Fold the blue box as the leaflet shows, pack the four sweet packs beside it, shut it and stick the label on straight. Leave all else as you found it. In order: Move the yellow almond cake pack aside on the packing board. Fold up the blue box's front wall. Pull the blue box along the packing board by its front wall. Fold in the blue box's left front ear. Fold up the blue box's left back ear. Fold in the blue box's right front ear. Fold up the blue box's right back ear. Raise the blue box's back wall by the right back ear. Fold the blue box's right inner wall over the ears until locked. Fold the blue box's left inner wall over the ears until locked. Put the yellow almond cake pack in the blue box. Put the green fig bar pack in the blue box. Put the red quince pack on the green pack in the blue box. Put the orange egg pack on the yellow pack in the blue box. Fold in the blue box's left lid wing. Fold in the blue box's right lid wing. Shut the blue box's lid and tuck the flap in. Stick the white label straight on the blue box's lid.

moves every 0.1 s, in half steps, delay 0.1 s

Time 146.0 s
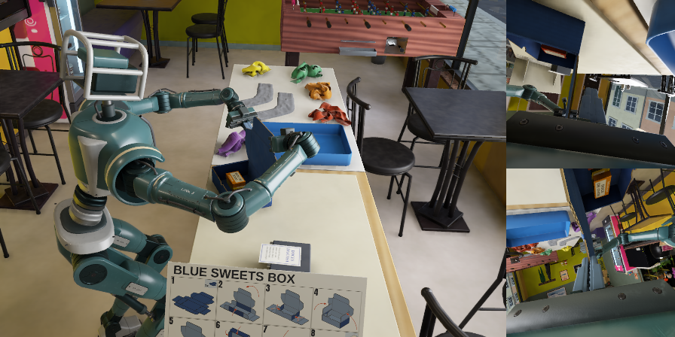C532 R520677571464542583407494463002e489676476 L506704623547542422586500551000e409695683

L449498476
L440498464
L450496455
L467496440
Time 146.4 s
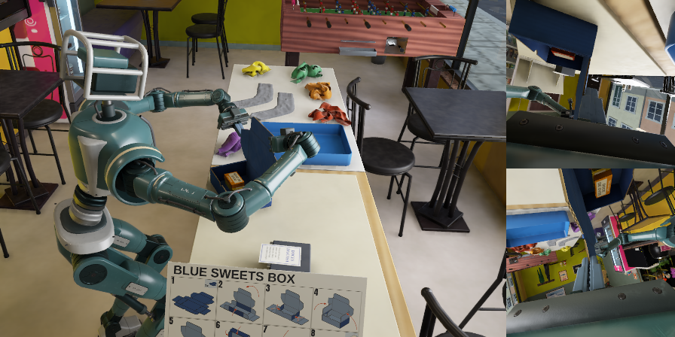C532 R520677571462542583408494461002e489676476 L497703618547542422586500552000e403695686

L487496430
R500500504500504500500 L513498429
R500500504 L535500439e553486475
L547502458e553490472
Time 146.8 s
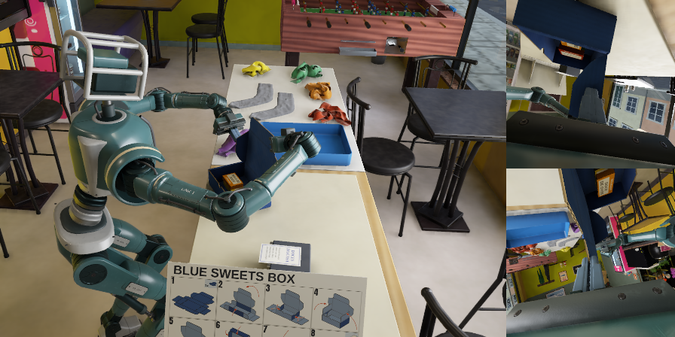C532 R521677570463542583408493462002e489675476 L497703605547542423586500552000e407694685

L548502468e549498470
L534502485
L512498491
L483484477
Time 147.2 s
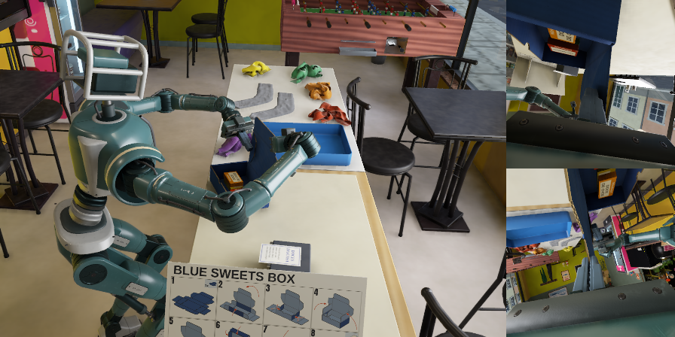C532 R521677570464542583407494464002e489675475 L502703601546542422586500551000e413693681

R494502506500498500520 L459466463
L436446475
L425438506
L435438546
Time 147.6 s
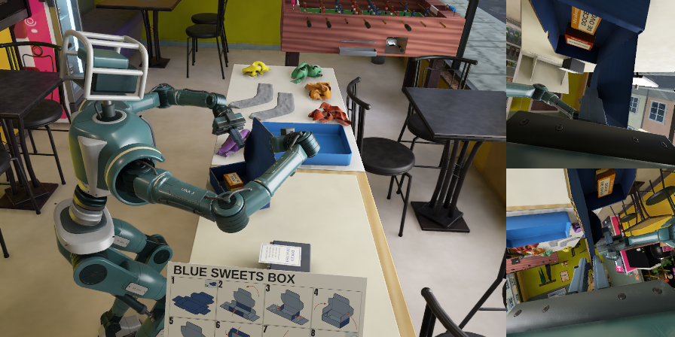C532 R520677571464543583407494463015e489675476 L493695596547542422586500551000e410689683

R504498493 L454444573499500502530
R525498459501500503500 L485450583489504499500
R549504427500502504500 L512452576477508492500
R557540424500508500500e485506478 L548462553464512486500
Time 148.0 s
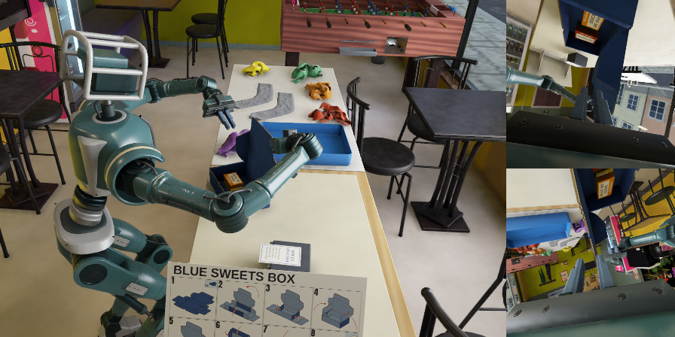C532 R525677563463542583407492463022e488676474 L486682612546535418587502550021e398688690

R551578444501514494492 L575470526454516483500
R543604460503516490500 L585480500453514485500
R536606472503516490482 L577484482461510487500
R510586503502512492500 L558490459477506492500
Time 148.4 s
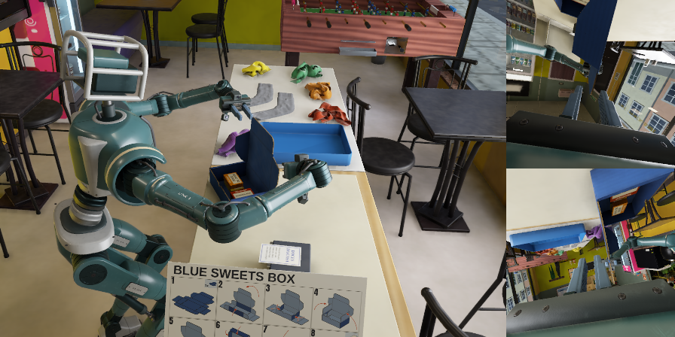C532 R534696554475542587404498473005e484681469 L502677614540504408592506540030e411701680

R484558532 L538496446490502497470e542506466
R479530532 L519500458
R490510513500502500500
hold
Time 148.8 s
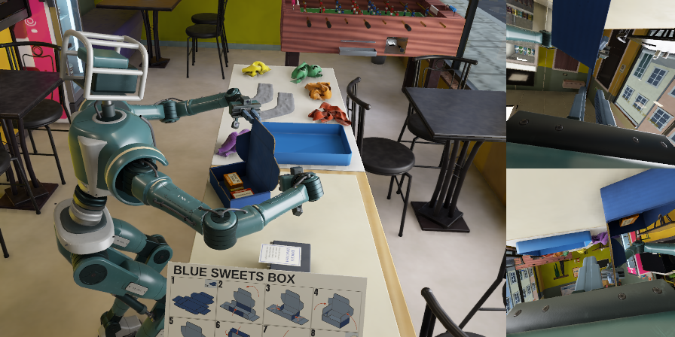C532 R532704558478542588403500476000e483683467 L507677606539499408592506538008e417702675

hold
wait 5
R502500501
hold
hold
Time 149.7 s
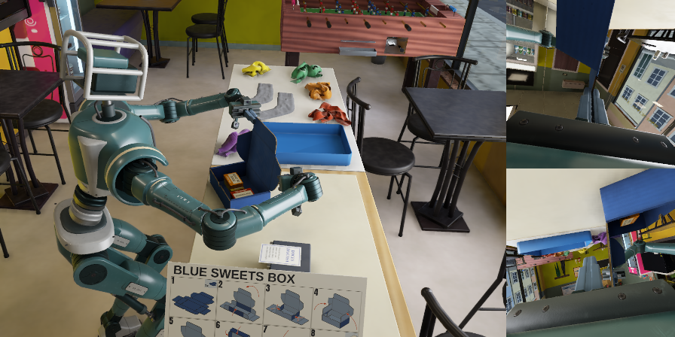C532 R532704558478542588403500476000e483683467 L507677606539499408592507539002e417702675

hold
R475498491
R448496482
R432496482
R431496495 L500500500
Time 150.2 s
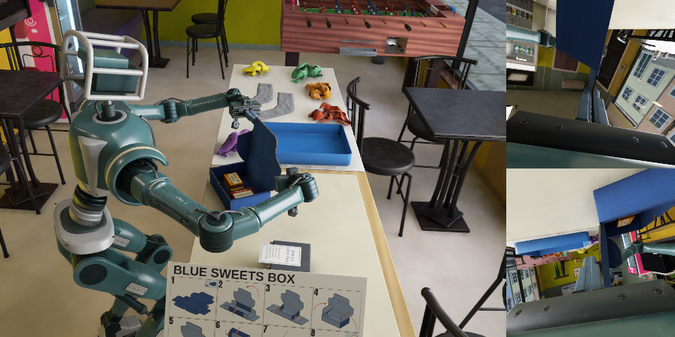C532 R525703556478542588403500476000e477682461 L507677606539499408592507538002e417702675

R435498518
R442498541 L503500502501496498500
R460500558
R479502564
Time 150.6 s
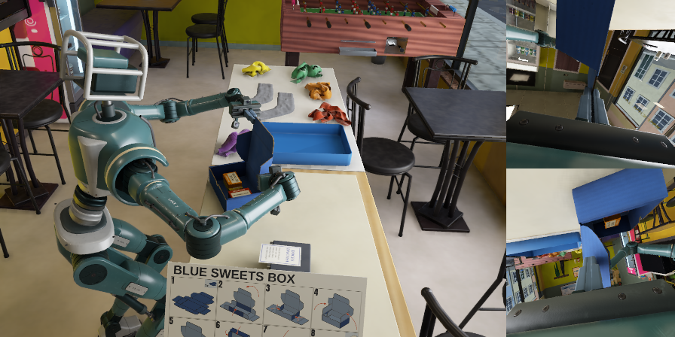C532 R514703560479542588403500477000e474681458 L506677606537500407593506537002e417702675

R500502564500498500500
R511502557e538500538
R514502536 L501500494
R502498513
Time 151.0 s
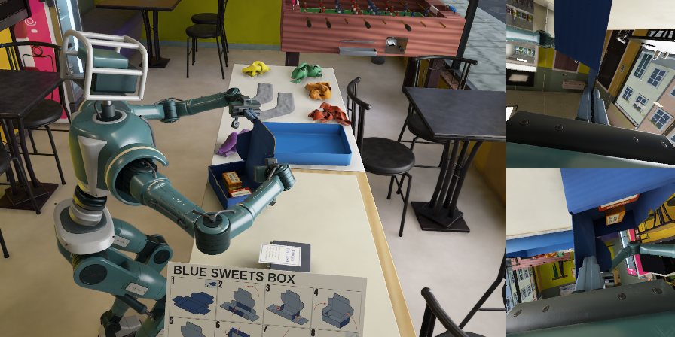C532 R513703570478542588403500476000e480682463 L507677607539500408592506539002e417702675

R469482501
R442464492
R438444467
R452436438
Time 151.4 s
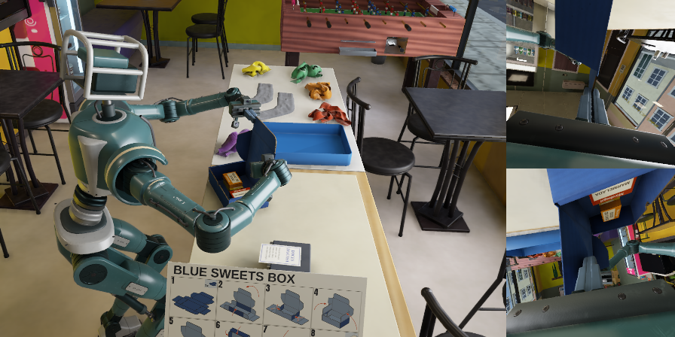C532 R508699571478542588403500476000e478680462 L507677607539500408592506539002e417702675

R490438416
R522446409497498501500
R535456410483494502500
R528468415467488502500
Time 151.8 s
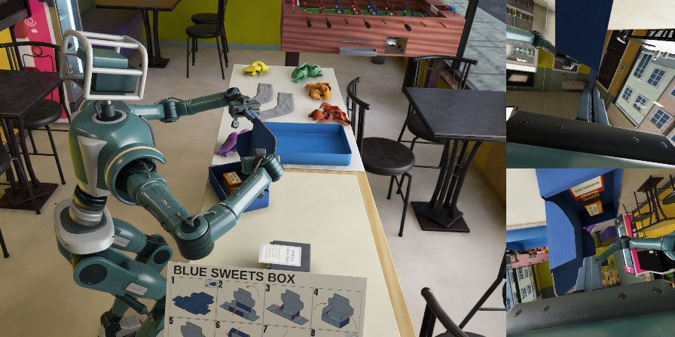C532 R504687556478543588403500476000e468678453 L507677607539500408592506539002e417702675

R515482430455484502500
R508492442445480503540
R500498452441480503540
R500498456443482502540e547474547
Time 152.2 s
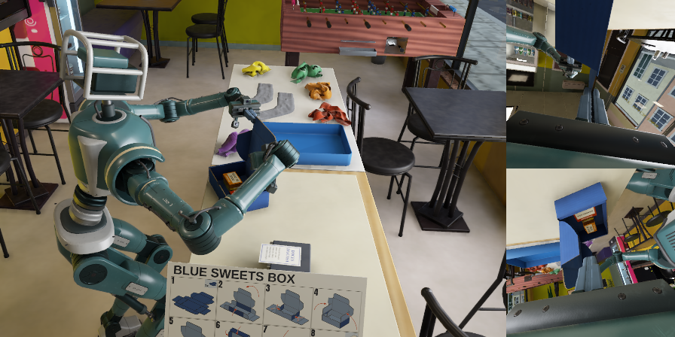C532 R507682540468569565407488466006e476675460 L507677607539500408592506539002e417702675

R500500472464488503540
R501500489486494501540
R501502498497498501540
R501500498500500500540
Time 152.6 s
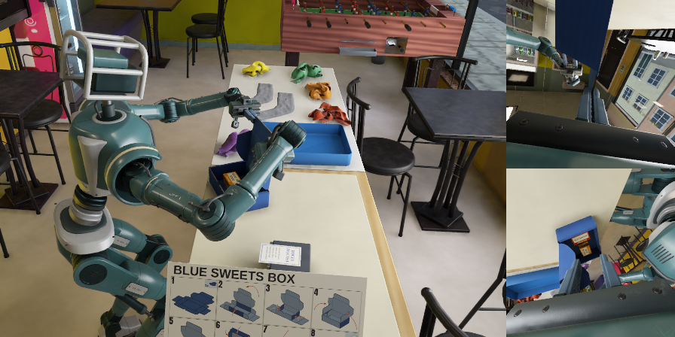C532 R507682535463580547409479463042e480672464 L507677607539500408592506538002e417702675

R500500500500500500539
hold
hold
hold
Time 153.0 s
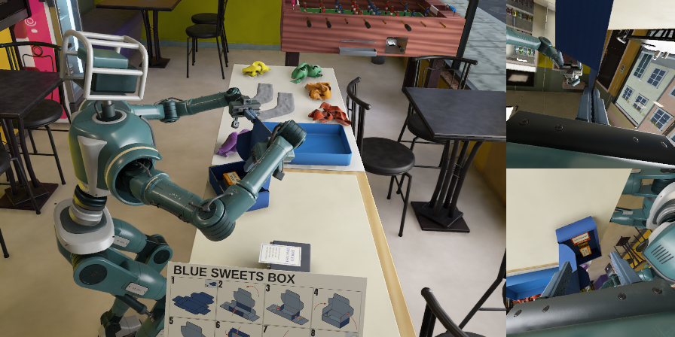C532 R507682535463580547409479463078e480672464 L507677607539500408592506538002e417702675

hold
L486504488513500468500
L471506481527498437500
L464512477533498422500
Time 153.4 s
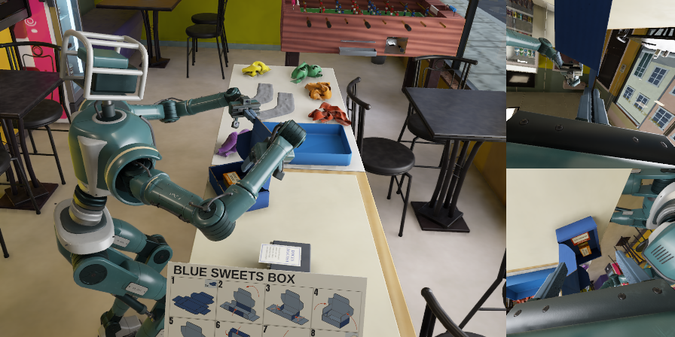C532 R507682535463580547409479463086e480672464 L506677606538500408592498538002e416703675

L466516478534498420500
L469520478534500420500e480534498
L471524479535500419500
L469526478537500420500
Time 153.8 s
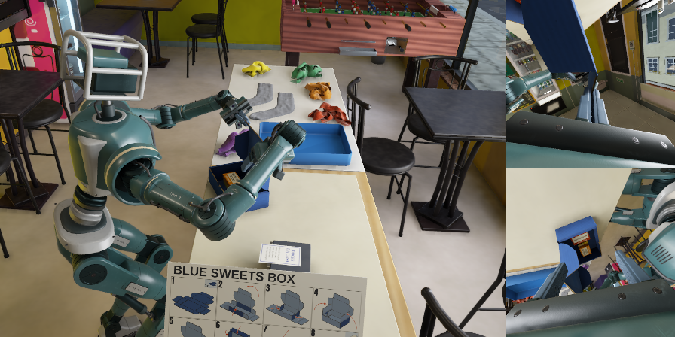C532 R507682535463580547409479463086e480673464 L497679603539499408571436530002e411711675

R501502505496498500500 L469528478536498421500
R497508537478494502500 L467532477534500420500
R492514574461488503500 L464536477534500420500
R488518597451482505500e571458618 L461540475534500420500
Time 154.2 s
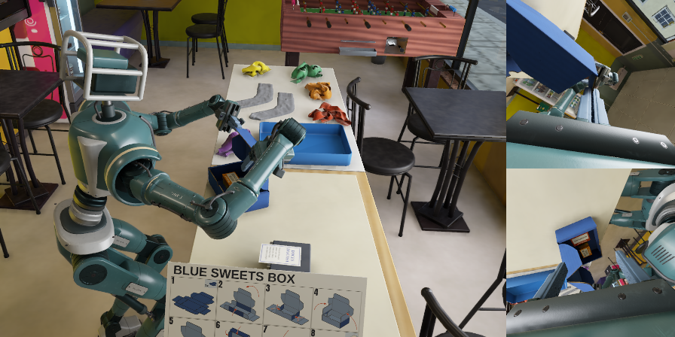C532 R507682538462582542410477463086e483672467 L491683600539500408531406513002e407718674

R488516597449482505500e560444633 L456542477534500420500
R488514594447482504500e540426640 L452550475534500420500
R486516593450484504500e517412643 L454552476533500427500
R480522583460486502500e500422625 L469536482522500453500
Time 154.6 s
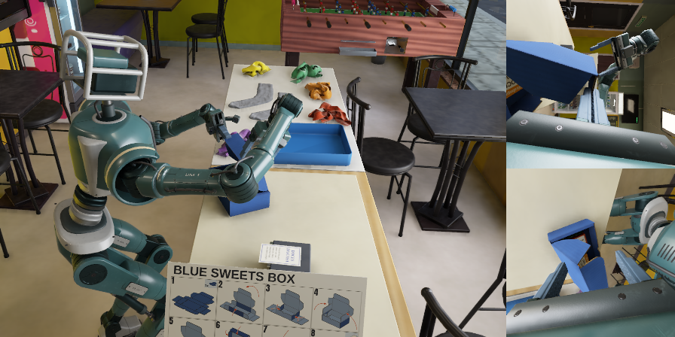C532 R504686560454589500417457464086e496656501 L481692595539499408468406487002e397730670

R472532569472490500500e493448597
R465544549486496501500e493474556 L499504497502502497500
R459550536496500500491e499494527
R460548521501500498500
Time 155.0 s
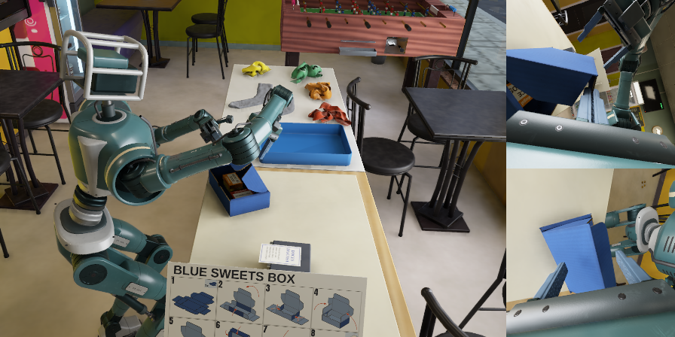C532 R498693574454587481420450468085e495649515 L478695594540500408456412481002e395731669

R467544513 L499502497500502500510
R481526505 L499502497500502500508
R492512502503500499500 L501502498
hold
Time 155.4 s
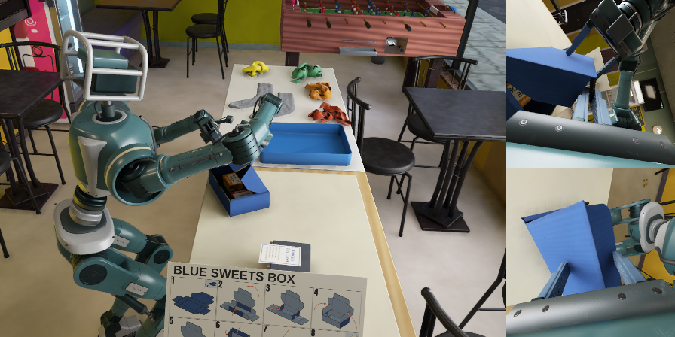C532 R493699576455587481419451467077e495650515 L478695594539500408455413481010e395732669

L497504501500500500510
R500506504 L474516506
L452528519
L461526556
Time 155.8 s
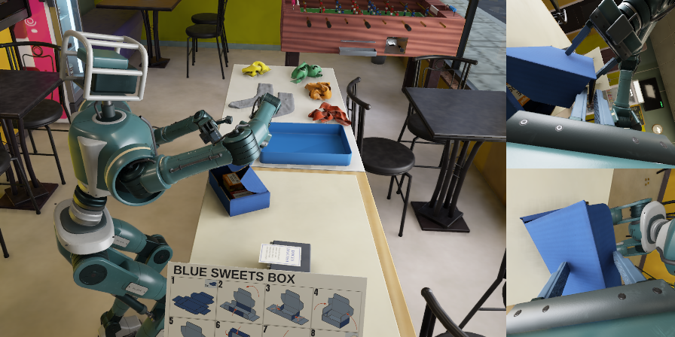C532 R492700576456588482419452467077e495650515 L476696593539500408455413481018e393732669

L487512587502500504496e456484528
L539528585515494527500
L583554564530488552500
L606570551540484564500
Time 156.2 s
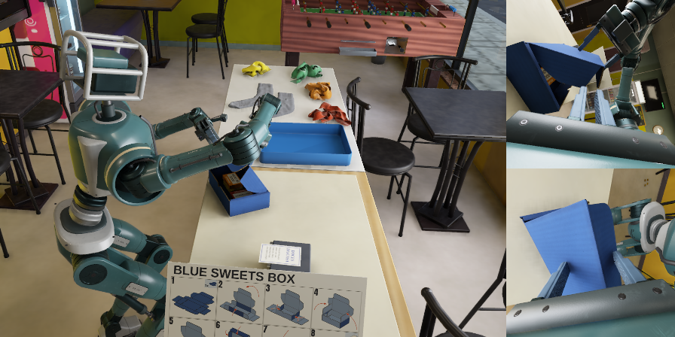C532 R492700576455588481419452467077e495650515 L474701608540506409462411477016e385729675

L608570552540482567500
L605570555542482568500
L602566544540484564500
L592556497526490540500
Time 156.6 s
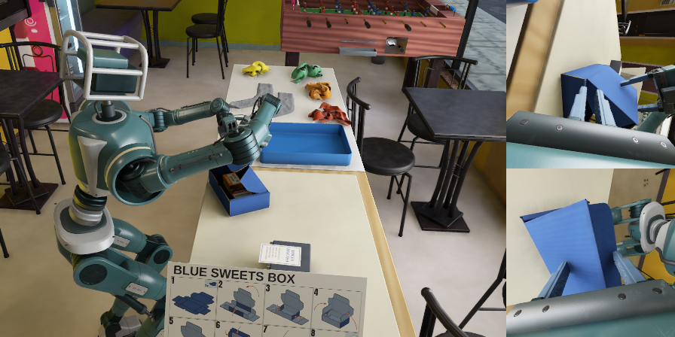C532 R492700576455587481419451467077e495650515 L495716618536549421508414450016e406713678

L577546445512494516500
L543534416
R499506502502502497492 L511520416
R493518501509502480500 L479510435e498512496
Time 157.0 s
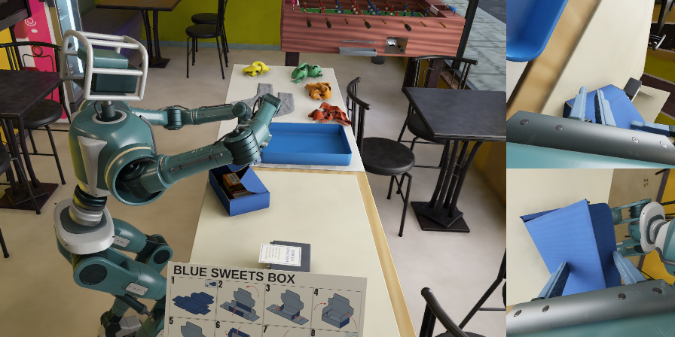C532 R492700576455587482419452467077e495650515 L510726609530565430526424441016e423708666

R488532498518502460483 L465504457
R481542494523500447500 L471500479
R479546493524500442494
R485544494523500447500
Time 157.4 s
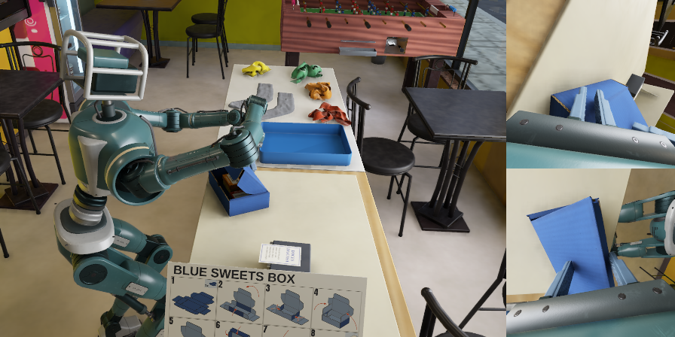C532 R490706575484598493409483463058e492646503 L505726602530564430525423441016e421709668

R489540496521500455500e485486466
R493536496517500462500
R495532497514500467500
R497528498512500470500
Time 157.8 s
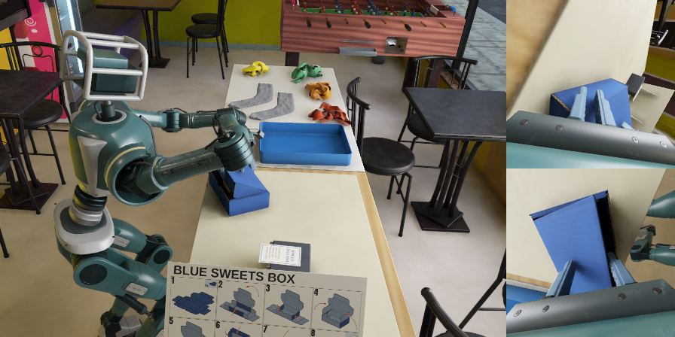C532 R487713574512599505408513463057e490644499 L505726601530564429525423441016e421709668

R498524499509500475517 L500496504
R493518496499500502500 L505474528
R487514495489500528526 L507450557500500500500
R487522495483500541500 L499436575
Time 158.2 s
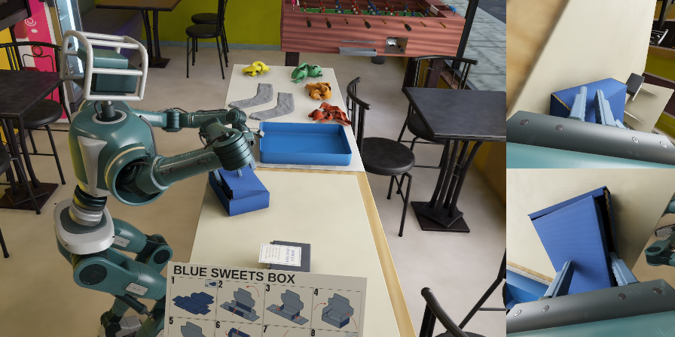C532 R485718573522597509410524463071e491645498 L505723605530564429525423441016e421707669

R489532496483500538500 L484436576
R493526496490500526500 L476434574
L476436567
L485458542
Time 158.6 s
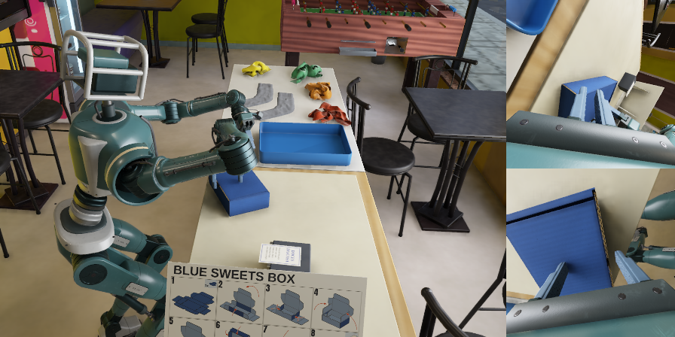C532 R483721572501600501407502462084e493649500 L502709621530564429525423441016e417700676

hold
hold
hold
R499460493496500502460e489480491
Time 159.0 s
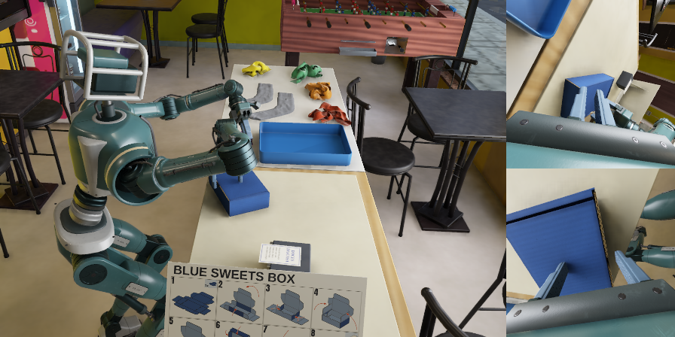C532 R483721572502600501407502462084e493649500 L501706624530564429525423441016e416699677

R504418484497502501460e479466476 L500500500
R523410456500506496460e471476442
R542436423499508493500e469500413
R554458402499510490500e465520400
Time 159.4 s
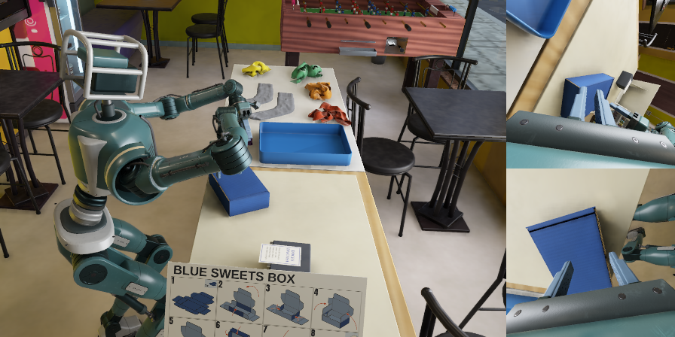C532 R487706564504600501406504466055e487645489 L501706624530564429525423441016e416699677

R554466397499510486500e461530402
R555468395497510485500e459538406
R555468395497510485500e457544413
R558468395499510486487e455552421
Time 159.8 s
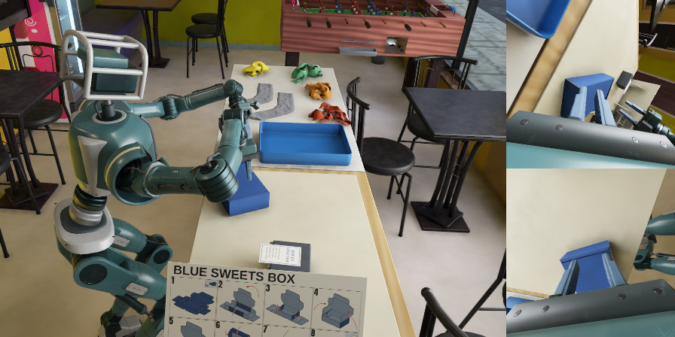C532 R498700542514599499405513472042e479653469 L501705624530564429525423441016e416699677

R556470394498512483500e453558425
R553474390500516479500
R548480387500518475500 L500500500
R540490385502520469500
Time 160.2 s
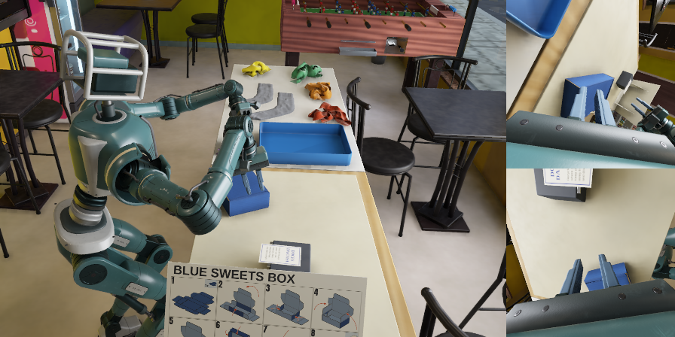C532 R507695523525597499405524481029e471662458 L501706624530564429525423441016e416699677

R532502383502522464500
R517520385505524464500
R500538392507526463500e396630464
R483552401507524463500e365622471
